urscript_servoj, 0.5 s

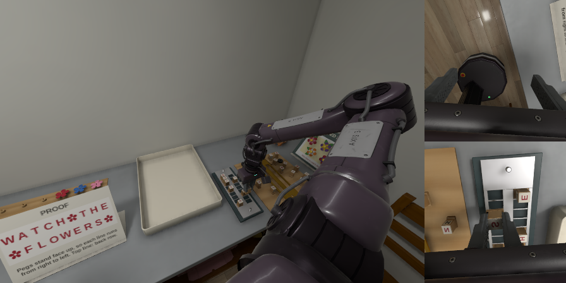R joints 16 111 -49 110 -54 9 125, 296 -522 86, 0 0 -100, 40 92 0, 19. L joints 153 41 -147 113 -67 37 -172, 444 267 292, 0 0 -100, 67 -75 0, 110. Torso joints 737. Base. Camera 112 -67 666, 54 -61 -58, -75 -66 0
servoj([0.2816, 1.9407, -0.8498, 1.9268, -0.9436, 0.1535, 2.1768]) # right
rq_move(212) # right
servoj([2.6779, 0.7211, -2.5643, 1.9708, -1.1736, 0.6417, -3.0072]) # left
rq_move(0) # left
set_torso([0.737])
set_base([0.000, 0.000, 0.0000])

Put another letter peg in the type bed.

servoj([0.2826, 1.9362, -0.8562, 1.9346, -0.9374, 0.1419, 2.2018]) # right
rq_move(255) # right
servoj([2.6786, 0.7219, -2.5646, 1.9718, -1.1737, 0.6411, -3.0072]) # left
set_base([0.000, 0.000, 0.0003])
